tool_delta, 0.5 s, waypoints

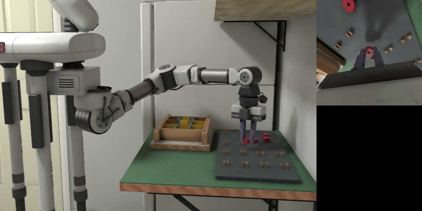R 316 366 1319, 0 100 1, 81 0 -59, 24. Base. Camera 1303, 0 18 98, 100 1 0

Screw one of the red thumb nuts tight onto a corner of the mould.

R469407457500499429477 B500500500
